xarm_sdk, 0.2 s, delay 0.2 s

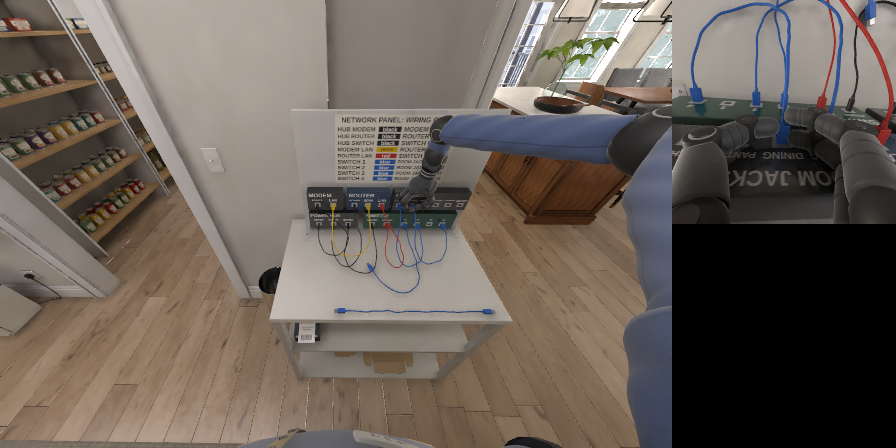R 913 -340 195, 9 7 -99, -2 100 7, 7, tips 0 -17 158, 15 9 160, -15 15 160. Base. Head 0 42. Camera 139 -7 811, 74 0 -67, 0 -100 0
arm.set_servo_cartesian([912.7, -340.3, 195.2, 176.1, 5.0, -179.1])
arm.set_gripper_position(38)
arm.move_thumb(0.0, -17.2, 158.3)
arm.move_index(15.2, 9.4, 159.5)
arm.move_middle(-15.2, 14.9, 159.8)
base.move(0.0, 0.0, 0.0)
head.move(0.0, 42.1)

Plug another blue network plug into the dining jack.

arm.set_servo_cartesian([911.4, -340.3, 192.2, 176.6, 4.6, -179.0])
arm.set_gripper_position(101)
arm.move_thumb(0.0, -20.5, 158.3)
arm.move_index(15.2, 20.4, 159.7)
arm.move_middle(-15.2, 19.4, 159.8)
head.move(0.1, 42.0)
